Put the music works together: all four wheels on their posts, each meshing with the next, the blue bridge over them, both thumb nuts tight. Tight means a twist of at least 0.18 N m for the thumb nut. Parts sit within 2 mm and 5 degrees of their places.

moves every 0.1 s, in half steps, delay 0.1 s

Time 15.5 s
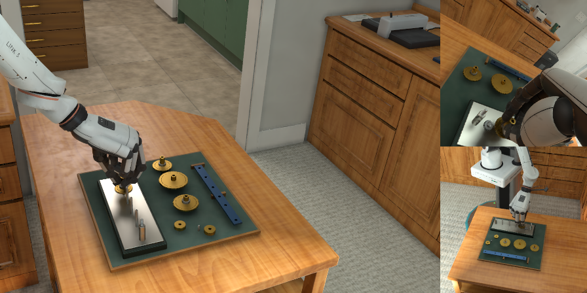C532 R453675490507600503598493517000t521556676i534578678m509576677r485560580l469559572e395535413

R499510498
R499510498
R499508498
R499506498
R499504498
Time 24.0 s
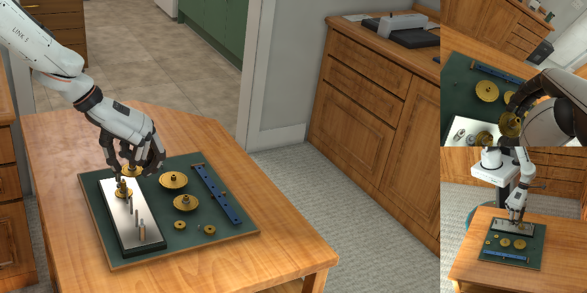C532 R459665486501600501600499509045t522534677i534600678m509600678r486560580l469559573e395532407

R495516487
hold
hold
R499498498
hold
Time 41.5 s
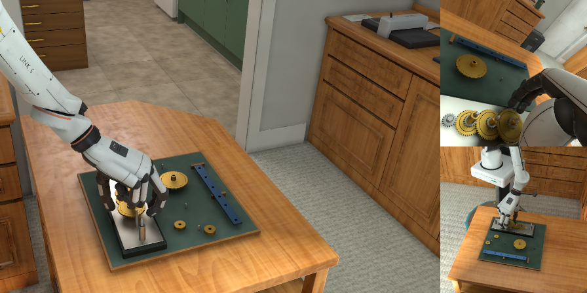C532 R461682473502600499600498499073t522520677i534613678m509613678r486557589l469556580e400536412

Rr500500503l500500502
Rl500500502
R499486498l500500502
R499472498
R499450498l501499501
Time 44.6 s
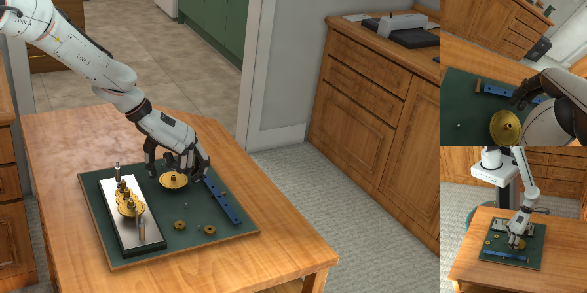C532 R483682508501600500600499500085t522514677i534619678m509619678r486557593l470555584e411554430

R499508498
R497508499
R497508499
R499506498
R499504498
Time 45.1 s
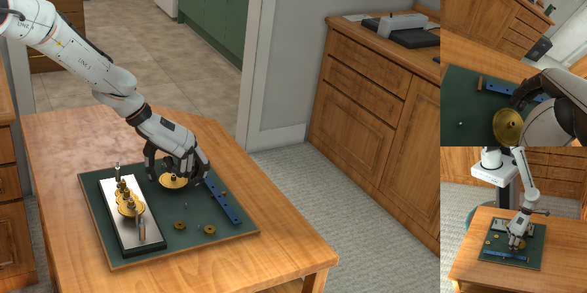C532 R483685508501600500600499500085t522514677i534619678m509619678r486557593l470555584e412556431

hold
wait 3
Rt500504500i500498500m500498500
Rt500509500i500492500m500492500
Rt500513500i500488500m500488500
Rt500504500i500494500m500494500
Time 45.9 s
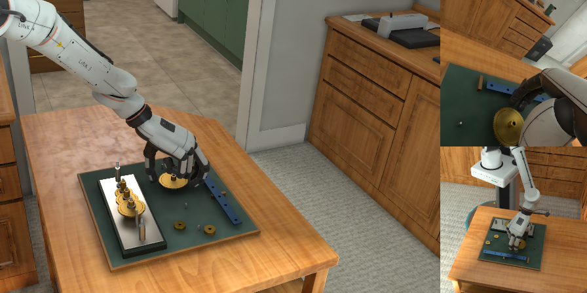C532 R483685508501600500600499500078t522517677i534617678m509617678r486557593l470555584e412556431

Rt500502500i500502500m500502500r500500499l500500499
Rt500506499i499501499m500501499r500500496l500501497
Rt500511499i499498500m500498499l501501496
Rr500500496l501501496
Rt500513499i500494500m500494500r500500496l501501496
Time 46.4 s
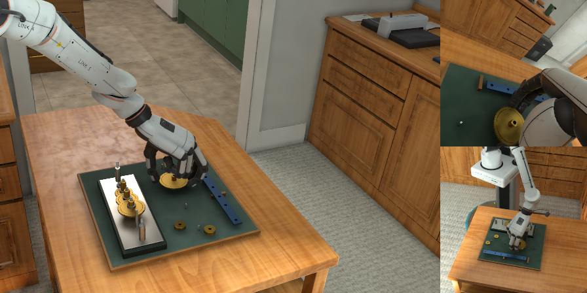C532 R483685508501600500600499500068t522522676i533612678m509612677r486557590l470556581e412556431

R501486497i500494499m500494499r500500496
R501474497i500494499m500493499r500501496l500501497
R499456498t501513498r500501496l500501497
R499440498r500501496l500501497
R499426496r499501496l500501497
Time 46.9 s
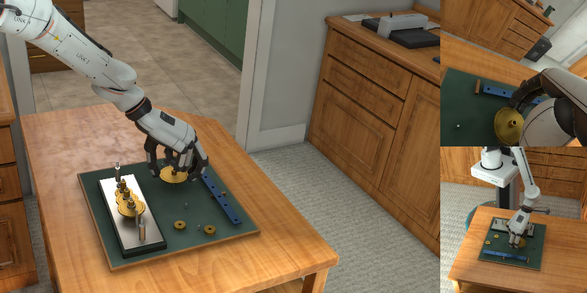C532 R483679508502600500600498500067t521523677i534610678m509611678r486558584l470558576e411554429

R495420491
R488430472r499502498l500501498
R481448450
R473472427
R468488414r500502499
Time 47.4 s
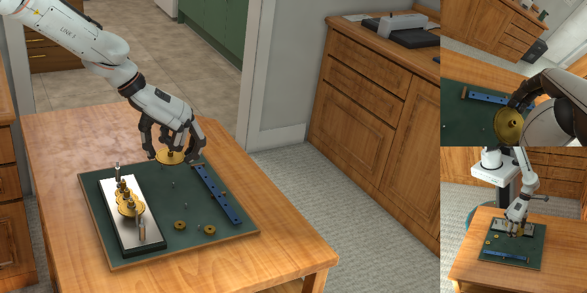C532 R480662500502600501600498500067t522523676i534611678m509611678r486560580l469559573e406542419

R466498406
R466498406
R464498407
R464498409
R470500419
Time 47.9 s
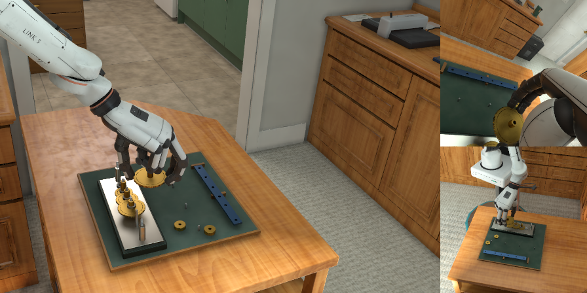C532 R471661475502600501600498500067t522523676i534610678m509611678r486561580l469559572e398531403

R478504436
R486512458
R491516480
R497512491
hold
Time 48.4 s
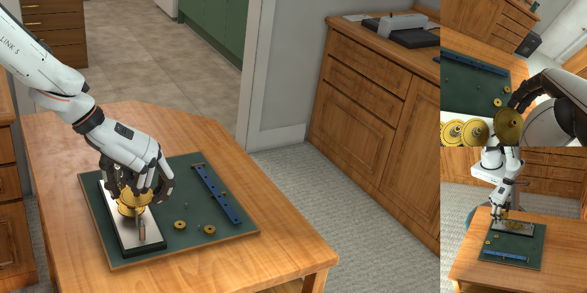C532 R466664463502600500600498500067t522523676i534610678m509611678r486561580l469559572e394527394

R499498498
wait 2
R499500498
R497502499497500499500
R497504499
R498502501497500499500
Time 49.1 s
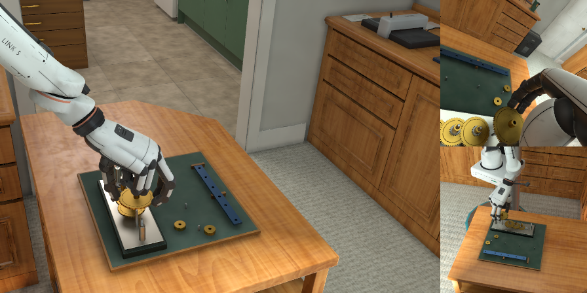C532 R466665462502600499600498500067t522523676i534610678m509611678r486561580l469559572e395527396

R497504499
R497506499
R499508498
R501508497
R501508497
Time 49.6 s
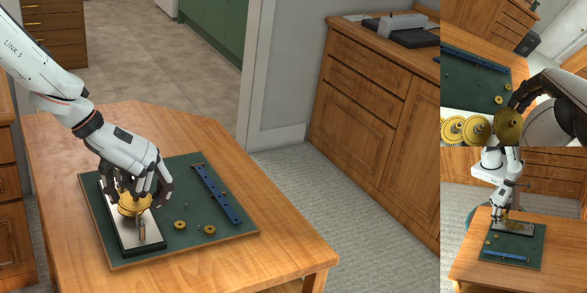C532 R466667463502600498600498500067t522523676i534610678m509611678r486561580l469559572e396528397

R499508498
R497508499
R499508498
R499508498
R499508498
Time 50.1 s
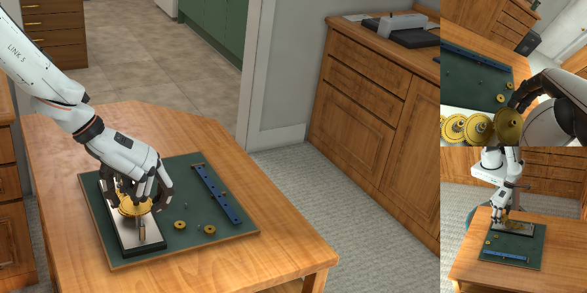C532 R466670463502600498600498500067t522523676i534611678m509611678r486561580l469559572e397529399

R499508498
R499508498
R499506498t502513499
R499506498
R499508498
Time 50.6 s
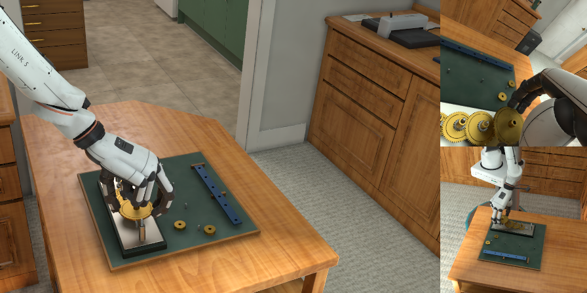C532 R466673463502600498600498500067t522523676i534611678m509611678r486561580l469559572e398530401

R499508498
R499508498
R499508498
R499508498
R499508498
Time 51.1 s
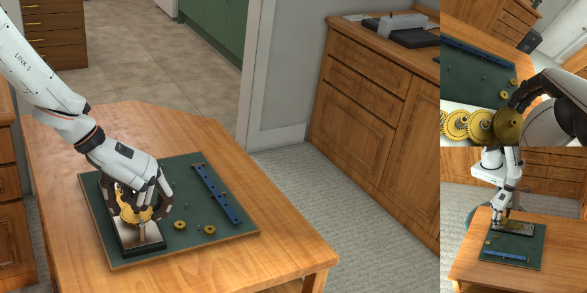C532 R466676463502600498600498500067t523523677i534611678m509611678r486561580l469559572e399531403

R499508498
R499508498
R499506498
R499506498
R499504498
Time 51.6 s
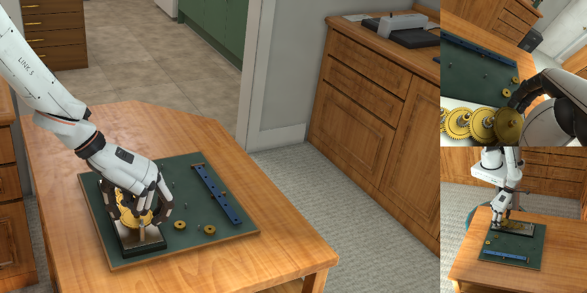C532 R466679463502600498600498500067t523523677i534611678m509611678r486561580l469559572e400532405

Rt500513499
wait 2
Rt500507499i499497500m500497499
Rt500501500i500499500m500499500
Rt500499500i500501500m500501500
Rt500499500i500502500m500502500
Rt500498500i500502500m500502500
Rt500498500i500503500m500503500
Rt500491500i500507500m500507500r500499502l500499502
Rt499493500i500506500m500506500r500497508l501497507
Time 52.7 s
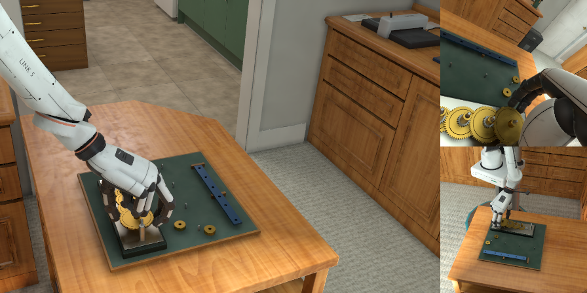C532 R466680463502600498600498500073t522520677i534613678m509614678r486561580l469559572e401533406

Rr500498505l500498505
Rr500498509l501498507
Rr500499507l501499506
Rr500499507
R499494498r500500503
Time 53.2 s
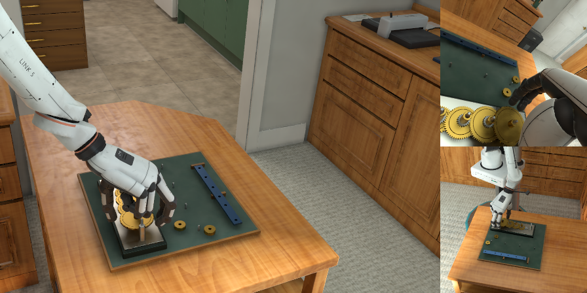C532 R466680463502600498600498500085t522513677i534619678m509620678r486558592l470556583e401533406

R499480498r500499501l500500501
R499462498
R497442499
R503436503500498500500t500504499i500495500m500495500
R513444514500494500500t500509499i500489500m500490500
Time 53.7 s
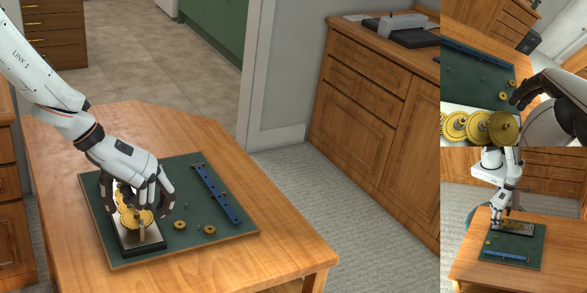C532 R466672463503600498600497500085t522513677i534619678m509620678r486557593l469556584e397530401

R529462530501490502500t500511500i500488500m500488500
R548482547501486502500t500511500i500488500m500488500
R561496559500484500500t500510500i500488500m500488500
R568498568502484499500t500509500i500488500m500488500
R569496571504482499500t500509500i500495500m500495500
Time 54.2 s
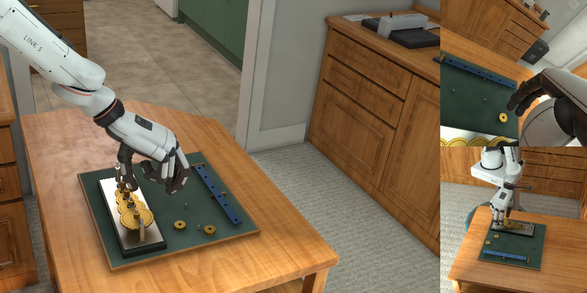C532 R476664473502600498599498510055t522527676i534603678m509603678r486557593l469556584e400531401

R568496569504482499500t500509500i500496500m500495500
R570496569504482499500t500501500i500498500m500498500l501500500
R570496569503482497500t500499500i500498500m500499500
R568500569503482497500t499500500m499500500
R565506564504482499500t500506499i500498499m500498499r500501499l500500499
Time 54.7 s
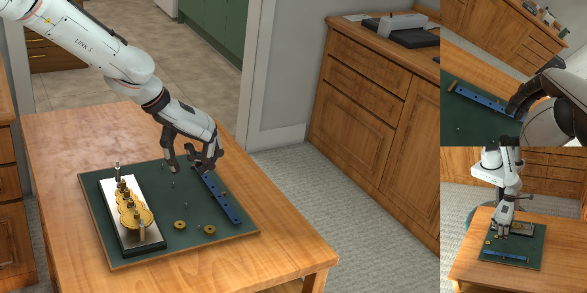C532 R495664493501600499596499527039t522535677i534594678m509595678r486557593l470556584e412540412

R555520555504484499500t500502500i500501500m500499500r500500501l500500501
R538542538505486496500t500501500i500499500r500500501l500500501
R520558521505488496500t500504499i500498500m500498500r500500498l500500499
R507560508t500501500i499500500m500499500r500500499l501500500
R502552499i500501500m500501500r500500501
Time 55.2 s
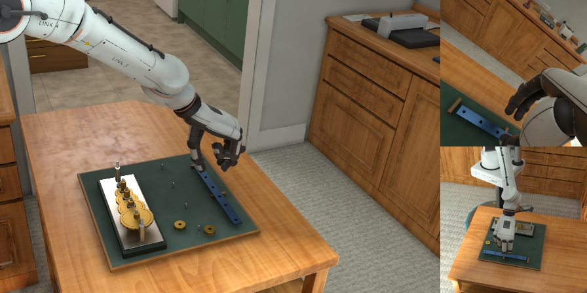C532 R508673506501600500591499541034t521538676i534593678m509594678r486557594l470556584e423553420

R499540496t500498501r500500502l500500501
R497526499r500500501
hold
hold
R499496496
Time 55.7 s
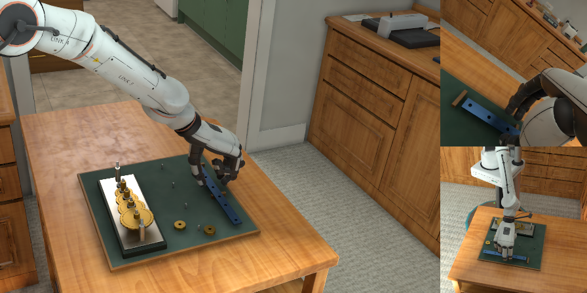C532 R508683506502600501591498542035t521538677i534594678m509595678r486557594l469556585e425558423

hold
R499498498501500502500
R499500498499500503500
R499502498497500503500
R499506498499500503500
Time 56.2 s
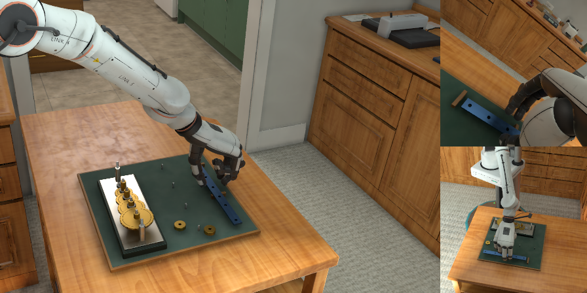C532 R508683506501600501591499542035t521538677i534594678m509595678r486557594l469556585e426558423

R499506496
R499508496
R497506499
R497506499
R499506498
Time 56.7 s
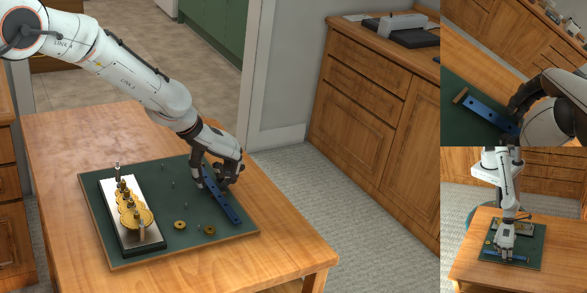C532 R508686506500600500591500542035t521538677i534594678m509595678r486557594l469556585e426559424

R499506498
R499504498
hold
hold
hold
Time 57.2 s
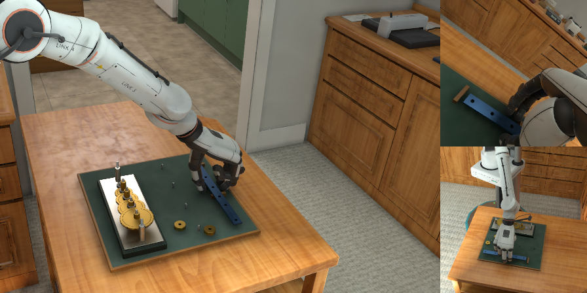C532 R508688506500600500591500542035t521538677i534594678m509595678r486557594l469556585e427560424

R497498499
Rt500503500i500499500m500498500
Rt500505500i500496500m500495500
Rt500505500
Rt500505500i500496500m500495500
Rt500504500i500496500m500495500
Rt500504500i500496500m500495500
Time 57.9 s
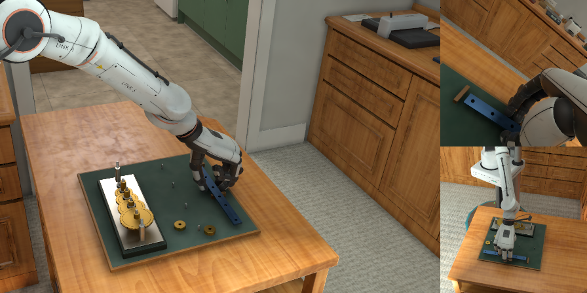C532 R508688506500600500591500542024t522544677i534590678m509589678r486557594l469556585e427560424

Rt500504500i500496500m500495500
Rt499500500i500495500m500501500
Rt500505499i500498500m500498499
Rt501517495i499494498m499492497r500501497l501500497
Rt503529490i498490496m499487495r500500496l501501496
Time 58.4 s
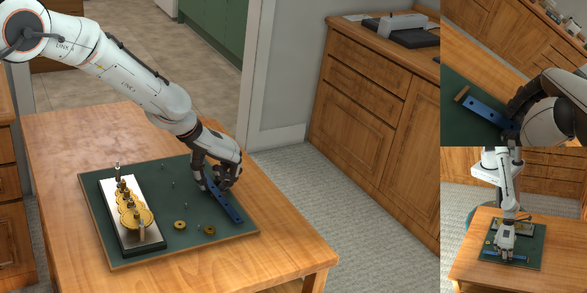C532 R508688506500600500591500542018t521547677i534586678m509586678r486557593l470556584e427560424

Rt503531488i497486495m499486494r500500496
Rt503531488i497485494m499485493r500500496l501501496
Rt503530489r500500496
R499496498r500500496l501501497
R499484498i498485495r500501496l500501497
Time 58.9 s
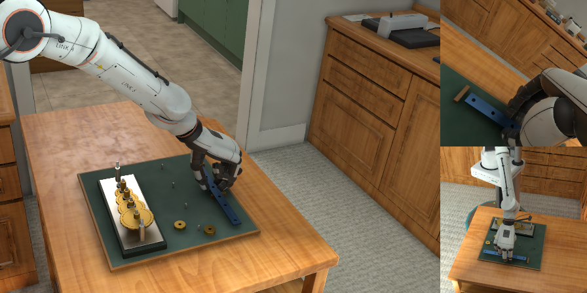C532 R508688506500600500591500542016t522549676i533586678m509586678r486557587l470557579e427560424

R499468496
R499450498r499501496l500501497
R497440499
R497448499500510500500r499501497l500501497
R497464499500520500500
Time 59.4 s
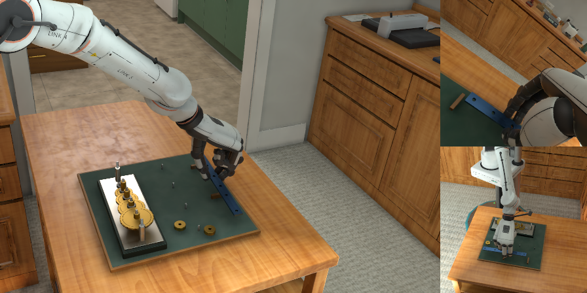C532 R508677506500600500591500541016t522549676i534586678m509586678r486558582l470559574e425556422

R497472499497528499500r500502498l500501498
R498470501497532499500
R497470499498534501500
R497472497498536501500r499502499
R494474496497536499500
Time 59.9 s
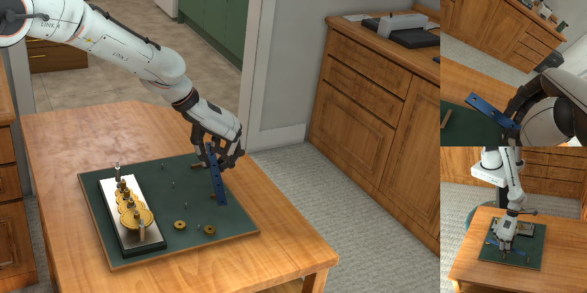C532 R508670506500600500599500513016t522549676i534586678m509586678r486560580l469560572e421555423

R492474494497534499500
R487478492498534501500
R483484489496534501500
R480490486496534499500
R478492484496534499500
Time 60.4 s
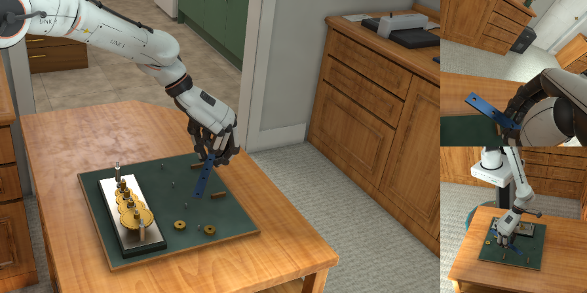C532 R506665504500600500598500480016t522549676i534586678m509586678r485561579l469560572e419557427

R478494484498534501500
R478498484498534501500
R478498484496536501500
R477498483496536501500
R479498482498534501500
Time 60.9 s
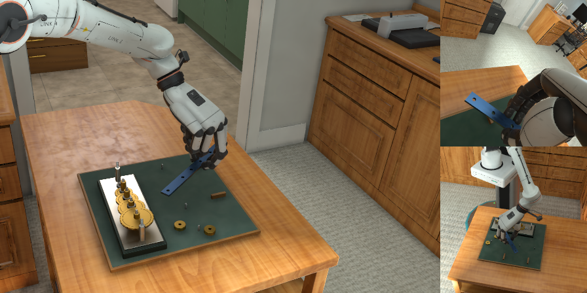C532 R500664500499600499586500448016t522549676i534586678m509586678r485561579l469560572e418561431

R479500482499534503500
R480498484497534503500
R477498483497534503500
R477498483498534501500
R479498482498534501500
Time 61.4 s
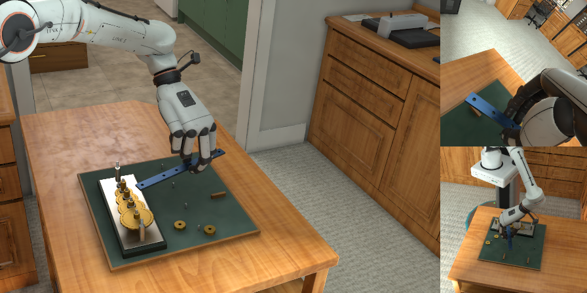C532 R494664496498600499564500423016t522549676i534586678m509586678r485561579l469560572e419566434

R480500484499534503500
R479500482499536503500
R477500483499536503500
R477498483499534503500
R479498482499534503500
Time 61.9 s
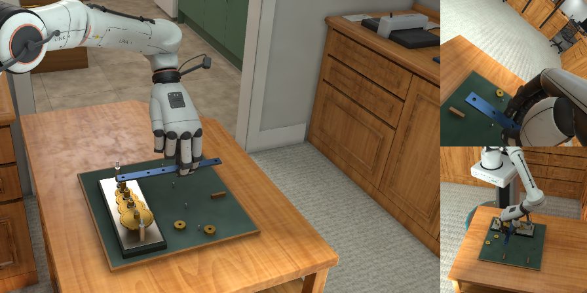C532 R489664492497600500535501406016t522549676i534586678m509586678r485561579l469560572e421571436

R479498482499536503500
R479498482499534503500
R478498480499534503500
R478498480499534503500t502529489
R479498482499534503500
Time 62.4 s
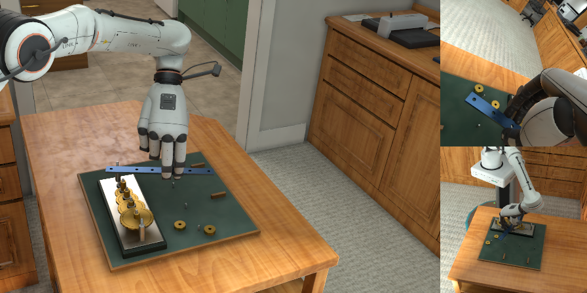C532 R483664488497600500503500400016t522549676i534586678m509586678r485561579l469560572e424574436

R479498482501534502500
R479496482501534502500
R476496481501534504500
R477496483501534504500
R478496480499534503500
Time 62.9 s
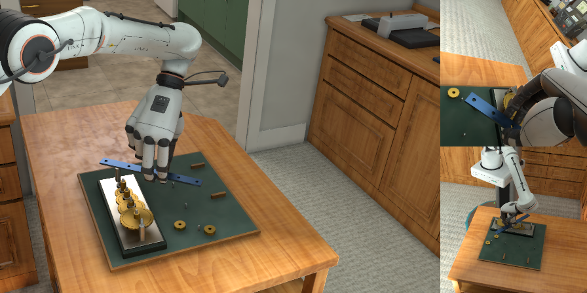C532 R477664483496600502470501405016t521549676i534586678m509586678r485561579l469560572e426573434

R478498480499534503500
R477498483501534502500
R477496483503534501500
R476496481501534504500
R478496480501534504500
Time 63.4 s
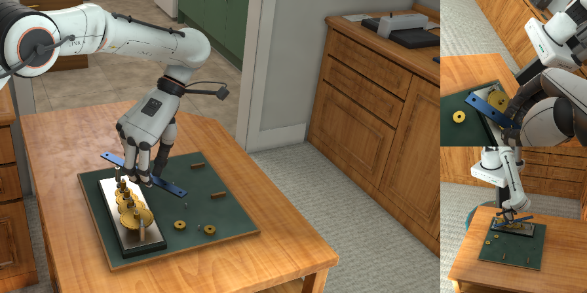C532 R472664479496600503440501420016t521549676i534586678m509586678r485561579l469560572e428569430

R479496482501534502500
R477494483503536501500
R477496483503536501500
R479496482503534501500
R479498482503532503500
